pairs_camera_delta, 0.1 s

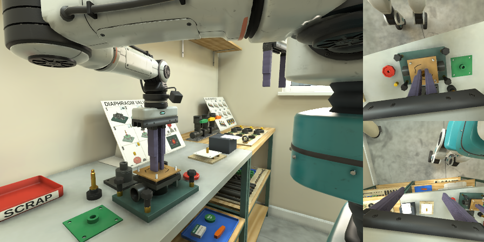R 345 -137 733, 0 99 13, -73 9 -67, 128. L -69 127 560, 0 99 14, -64 10 -76, 11. Base. Camera 1113, 0 -99 -13

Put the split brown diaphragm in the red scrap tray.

R: position x=+0 y=+0 z=+0 | L: position x=+0 y=-23 z=-3 grip=-10 | base forward=+0 left=+0 turn_left=+0.0
